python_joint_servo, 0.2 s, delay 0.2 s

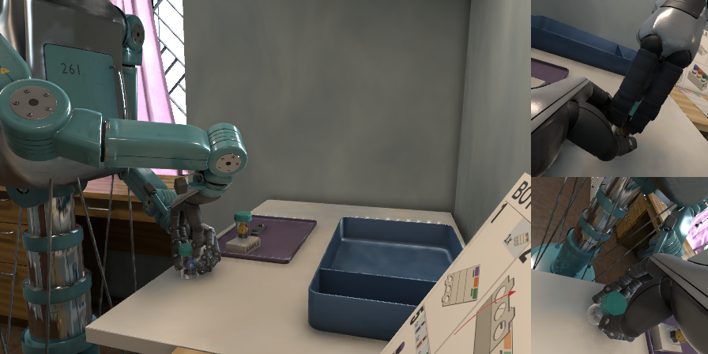R joints 45 8 -54 60 -108 97 71, 386 -58 61, 0 0 -100, -84 54 0, 32, tips 15 24 124, 24 70 125, 6 71 126. L joints -4 1 -33 79 11 -3 58, 386 -55 26, 23 -85 -46, -97 -26 0, 25, tips 14 -26 124, 20 -65 125, 4 -67 125. Torso joints 400. Base. Camera 754 -732 326, -30 94 -17, 95 30 0
right.servo_j([0.792, 0.141, -0.935, 1.051, -1.887, 1.686, 1.248])
right.gripper.move(0.032)
right.move_thumb(0.015, 0.024, 0.124)
right.move_index(0.024, 0.070, 0.125)
right.move_middle(0.006, 0.071, 0.126)
left.servo_j([-0.073, 0.024, -0.568, 1.378, 0.196, -0.061, 1.007])
left.gripper.move(0.025)
left.move_thumb(0.014, -0.026, 0.124)
left.move_index(0.020, -0.065, 0.125)
left.move_middle(0.004, -0.067, 0.125)
torso.move(0.400)
base.move(0.000, 0.000, 0.000)

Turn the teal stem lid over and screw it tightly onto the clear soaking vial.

right.servo_j([0.660, 0.247, -0.829, 1.266, -1.914, 1.514, 1.614])
right.gripper.move(0.016)
right.move_thumb(0.019, 0.058, 0.111)
right.move_index(0.022, 0.052, 0.120)
right.move_middle(0.006, 0.052, 0.118)
left.servo_j([-0.071, 0.024, -0.568, 1.374, 0.197, -0.059, 1.007])
left.gripper.move(0.011)
left.move_thumb(0.017, -0.058, 0.112)
left.move_index(0.020, -0.043, 0.116)
left.move_middle(0.004, -0.055, 0.121)
